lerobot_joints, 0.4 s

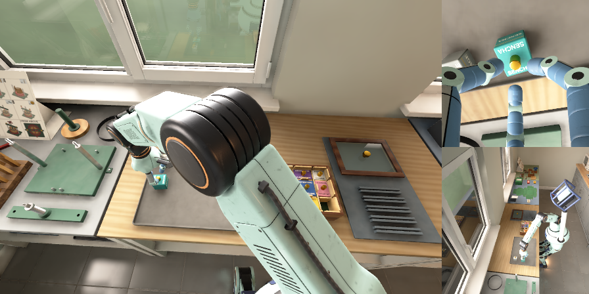R joints -51 45 79 -8 52 -80, 356 467 89, 0 -1 -100, -72 70 -1, 30, tips 0 -23 147, 20 12 147, -20 12 147. Torso joints 270. Base. Head 3 54. Camera 46 214 709, 58 3 -81, 5 -100 0
{"j1.pos": -51.3, "j2.pos": 44.8, "j3.pos": 78.6, "j4.pos": -8.5, "j5.pos": 52.0, "j6.pos": -79.7, "grip.pos": 21, "thumb_x.pos": 0.0, "thumb_y.pos": -23.1, "thumb_z.pos": 146.9, "index_x.pos": 20.2, "index_y.pos": 11.6, "index_z.pos": 146.9, "middle_x.pos": -20.1, "middle_y.pos": 11.5, "middle_z.pos": 146.8, "t1.pos": 269.6, "forward.pos": 0.0, "left.pos": 0.0, "turn_left.pos": 0.0, "pan.pos": 2.9, "tilt.pos": 54.3}

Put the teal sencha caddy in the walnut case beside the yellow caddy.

{"j1.pos": -51.1, "j2.pos": 45.3, "j3.pos": 79.2, "j4.pos": -8.5, "j5.pos": 50.7, "j6.pos": -79.5, "grip.pos": 19, "thumb_x.pos": 0.0, "thumb_y.pos": -20.1, "thumb_z.pos": 146.9, "index_x.pos": 17.6, "index_y.pos": 10.0, "index_z.pos": 146.9, "middle_x.pos": -17.6, "middle_y.pos": 10.0, "middle_z.pos": 146.8, "t1.pos": 269.6, "forward.pos": 0.0, "left.pos": 0.0, "turn_left.pos": 0.0, "pan.pos": 2.9, "tilt.pos": 54.3}
